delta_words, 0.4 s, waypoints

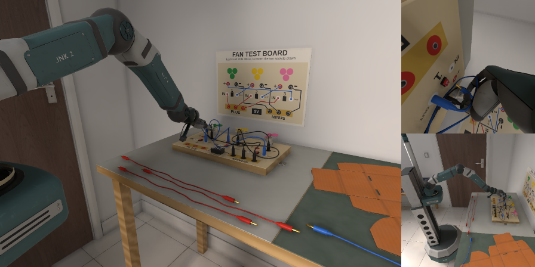R 30 299 1000, 80 48 35, -40 1 92, 0, tips 18 37 105, 19 56 108, 7 45 62. Base. Camera 364, -1 31 95, 100 3 0

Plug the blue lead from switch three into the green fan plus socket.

R left 6 down 4 away 12 ccw 1 open 1t501513494i503487491m500500500 B500500500
